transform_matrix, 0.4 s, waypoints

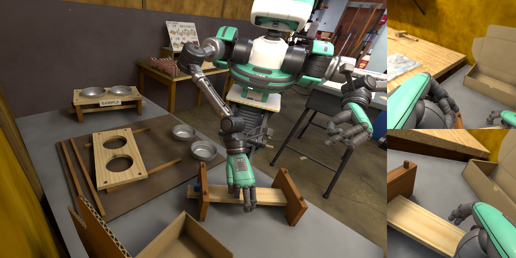R 618 54 37, -8 19 -98, 92 40 1, 74, tips 15 2 125, 24 91 126, 6 91 126, -10 41 64, -21 39 58. L 529 216 244, 43 -54 -72, -85 -51 -12, 0, tips 21 -44 80, 18 -48 124, 6 -43 74, -10 -40 66, -22 -39 60. Base. Camera 1049 -9 502, -81 -24 -53, -35 93 11
right matrix: -0.391 0.917 -0.076 0.618 0.896 0.398 0.195 0.054 0.209 0.008 -0.978 0.037; gripper: 0.074; thumb: 0.015 0.002 0.125; index: 0.024 0.091 0.126; middle: 0.006 0.091 0.126; ring: -0.010 0.041 0.064; little: -0.021 0.039 0.058
left matrix: 0.300 -0.854 0.426 0.529 -0.669 -0.506 -0.544 0.216 0.680 -0.122 -0.723 0.244; gripper: 0.000; thumb: 0.021 -0.044 0.080; index: 0.018 -0.048 0.124; middle: 0.006 -0.043 0.074; ring: -0.010 -0.040 0.066; little: -0.022 -0.039 0.060
base: 0.000 0.000 0.000

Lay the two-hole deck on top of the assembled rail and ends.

right matrix: -0.395 0.916 -0.072 0.619 0.897 0.402 0.182 0.047 0.196 0.007 -0.981 0.077; gripper: 0.072; thumb: 0.015 0.004 0.125; index: 0.024 0.089 0.126; middle: 0.006 0.089 0.126; little: -0.021 0.039 0.059
left matrix: 0.300 -0.854 0.426 0.529 -0.669 -0.506 -0.544 0.216 0.680 -0.121 -0.723 0.244; thumb: 0.021 -0.044 0.081; index: 0.017 -0.048 0.124; ring: -0.010 -0.040 0.067
base: 0.000 0.000 0.001
